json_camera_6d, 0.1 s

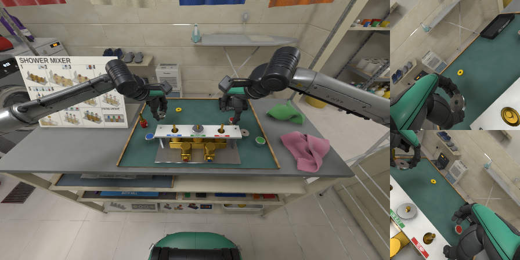R 124 -55 461, 0 68 73, -26 -71 66, 55, tips 15 11 124, 24 82 125, 6 82 125, -10 40 66, -21 39 60. L -139 -65 522, 0 68 73, -20 72 -67, 33, tips 15 -22 124, 24 -70 125, 6 -70 125, -10 -42 57, -22 -42 51. Base. Head 1 39. Camera 450, 0 -68 -74
{"right": {"position": [0.124, -0.055, 0.461], "rotation": [-0.966, 0.192, -0.175, -0.260, -0.707, 0.658], "gripper": 0.055, "thumb": [0.015, 0.011, 0.124], "index": [0.024, 0.082, 0.125], "middle": [0.006, 0.082, 0.125], "ring": [-0.010, 0.040, 0.066], "little": [-0.021, 0.039, 0.060]}, "left": {"position": [-0.139, -0.065, 0.522], "rotation": [0.979, 0.148, -0.139, -0.203, 0.715, -0.669], "gripper": 0.033, "thumb": [0.015, -0.022, 0.124], "index": [0.024, -0.070, 0.125], "middle": [0.006, -0.070, 0.125], "ring": [-0.010, -0.042, 0.057], "little": [-0.022, -0.042, 0.051]}, "base": [0.000, 0.000, 0.000], "head": [0.010, 0.674]}

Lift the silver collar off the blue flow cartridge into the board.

{"right": {"position": [0.076, -0.055, 0.443], "rotation": [-0.941, 0.250, -0.227, -0.337, -0.689, 0.641], "gripper": 0.056, "thumb": [0.015, 0.011, 0.124], "index": [0.024, 0.082, 0.125], "middle": [0.006, 0.082, 0.125], "ring": [-0.010, 0.040, 0.066], "little": [-0.021, 0.039, 0.059]}, "left": {"position": [-0.156, -0.055, 0.564], "rotation": [0.988, 0.111, -0.105, -0.153, 0.727, -0.669], "gripper": 0.018, "thumb": [0.016, -0.040, 0.120], "index": [0.023, -0.061, 0.123], "middle": [0.006, -0.061, 0.122], "ring": [-0.010, -0.042, 0.056], "little": [-0.021, -0.041, 0.052]}, "base": [0.000, 0.000, 0.001], "head": [0.011, 0.674]}
